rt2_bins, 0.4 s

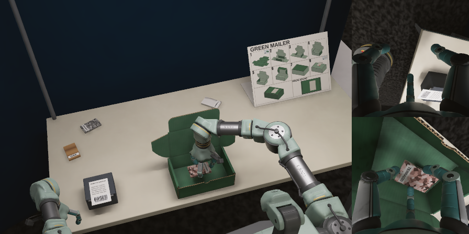R 592 -24 67, 0 0 -100, 9 100 0, 58, tips 0 -34 146, 33 20 146, -33 20 146. L 520 570 81, 0 -1 -100, 80 60 0, 97, tips 0 57 147, 49 -28 147, -49 -28 146. Base. Camera -369 395 1409, 67 -22 -70, -35 -94 -4

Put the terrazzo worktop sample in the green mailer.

0 128 128 100 128 128 128 177 128 128 128 128 128 128 128 128 128 128 128 128 128 128 128 81 128 128 128 128 128 128 128 128 128 128 128 128
